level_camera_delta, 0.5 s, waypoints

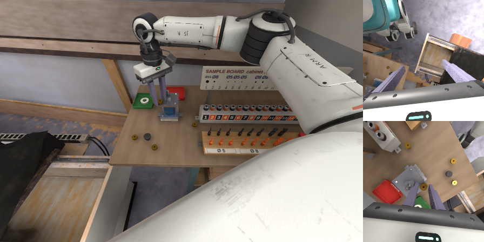R -97 352 417, 0 100 0, -73 0 -69, 34. L -384 145 9, 0 100 0, -89 0 -45, 128. Base. Head -26 50. Camera 489, 0 77 64, 100 0 0

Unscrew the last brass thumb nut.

R500502500500602499500 L500500500 B500500500
